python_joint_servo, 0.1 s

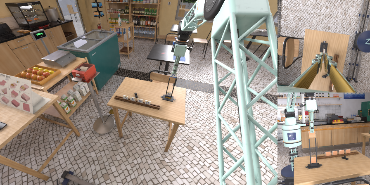R joints -12 50 69 0 62 -78, 971 193 336, 0 0 -100, -100 1 0, 5. Torso joints 205. Base. Camera 59 235 880, 70 22 -68, 30 -95 0
arm.servo_j([-0.203, 0.870, 1.196, -0.002, 1.077, -1.359])
arm.gripper.move(0.005)
torso.move(0.205)
base.move(0.000, 0.000, 0.000)

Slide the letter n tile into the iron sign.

arm.servo_j([-0.203, 0.877, 1.207, -0.001, 1.059, -1.360])
arm.gripper.move(0.000)
